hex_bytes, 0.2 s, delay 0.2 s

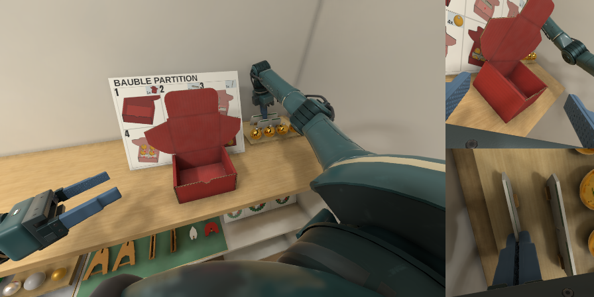R 201 335 657, 25 96 7, 28 -1 -96, 2. L -233 245 182, 68 7 73, 70 -35 -62, 110. Base. Camera 1209, 0 63 77, 100 0 0

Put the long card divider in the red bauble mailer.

80C8DA69A83C7E67DBFF5800800800800800800000800800800
